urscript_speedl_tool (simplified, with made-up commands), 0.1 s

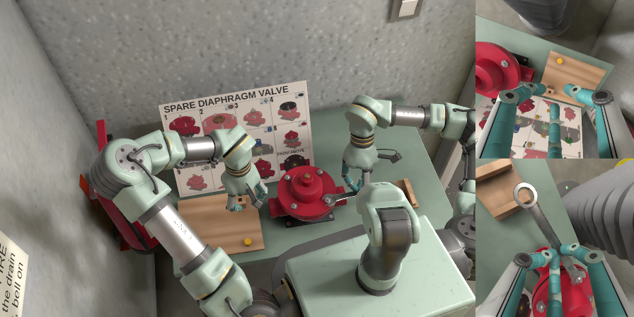R 219 1181 698, -1 94 -34, -75 -23 -62, 3, tips 0 -4 145, 16 9 147, -6 3 146. L -90 1090 626, 0 100 0, -55 0 -83, 34, tips 0 25 147, 22 -12 146, -21 -12 147. Camera 1307, -8 82 57, 100 10 0

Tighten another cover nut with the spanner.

right: speedl(in_tool([0.040, 0.010, 0.012, -0.17, -0.13, 0.45]), a=5)
right: rq_move(183)
right: set_thumb([0.000, 0.000, 0.000])
right: set_index([0.000, 0.000, 0.000])
right: set_middle([0.000, 0.000, 0.000])
left: speedl(in_tool([0.000, 0.000, 0.000, 0.00, 0.00, 0.00]), a=5)
left: rq_move(194)
left: set_thumb([0.000, 0.000, 0.000])
left: set_index([0.000, 0.000, 0.000])
left: set_middle([0.000, 0.000, 0.000])
